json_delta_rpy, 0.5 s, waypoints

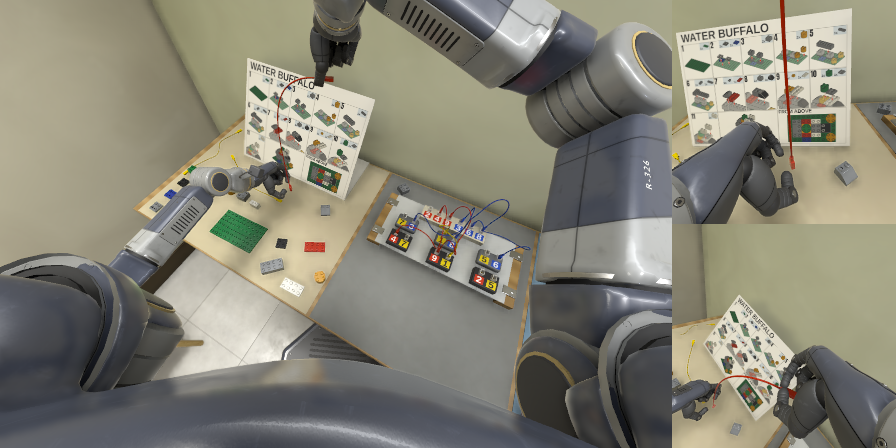R 550 79 416, 0 17 -98, 100 0 0, 0, tips 18 37 106, 20 52 107, 6 45 63, -10 43 56, -22 42 51. L 541 200 90, 4 -52 -86, -100 5 -7, 12, tips 18 -28 106, 18 -67 108, 6 -43 74, -10 -40 66, -22 -39 59. Base. Camera 100 7 669, 49 5 -87, 9 -100 0

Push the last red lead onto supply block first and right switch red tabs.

{"right": {"position": {"x": -0.1, "y": 0.2, "z": 0.1}, "thumb": {"thumb_x": 0.1, "thumb_y": 4.0, "thumb_z": -2.2}, "index": {"index_x": 0.2, "index_y": -4.7, "index_z": -3.0}, "middle": {"middle_x": 0.0, "middle_y": 0.0, "middle_z": -0.1}, "ring": {"ring_x": 0.2, "ring_y": -0.5, "ring_z": 0.1}, "little": {"little_x": 0.6, "little_y": -0.5, "little_z": 0.4}}, "left": {"position": {"x": -0.8, "y": -16.5, "z": 0.8}, "rotation": {"roll": 0.1, "pitch": -0.1, "yaw": 0.0}, "thumb": {"thumb_x": 0.0, "thumb_y": 0.2, "thumb_z": 0.1}, "index": {"index_x": 0.1, "index_y": 0.0, "index_z": -0.1}, "middle": {"middle_x": 0.0, "middle_y": 0.0, "middle_z": 0.1}, "ring": {"ring_x": 0.0, "ring_y": 0.0, "ring_z": -0.3}, "little": {"little_x": 0.3, "little_y": 0.1, "little_z": -0.7}}, "base": {"forward": -0.3, "left": -0.1, "turn_left": 0.0}}
